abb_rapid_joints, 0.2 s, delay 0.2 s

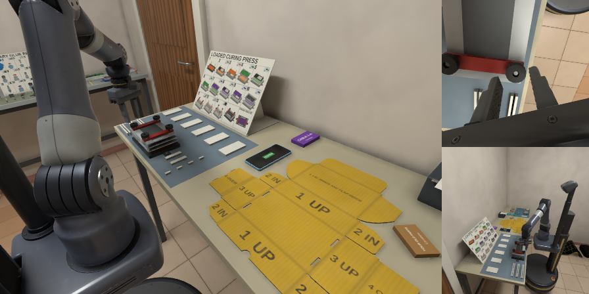R joints -60 31 81 0 68 125, 290 402 111, 0 0 -100, -91 -42 0, 37. Torso joints 456. Base. Camera 94 -477 445, 48 71 -51, 80 -59 -7
MoveAbsJ [-60.2,30.8,81.3,-0.1,67.8,125.1], vmax, fine, tool0;
g_MoveTo 37.1;
Set_torso [455.5];
Set_base [0.0,0.0,0.0];

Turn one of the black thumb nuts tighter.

MoveAbsJ [-56.5,28.6,82.6,0.0,68.6,70.8], vmax, fine, tool0;
Set_base [0.1,-0.1,0.0];
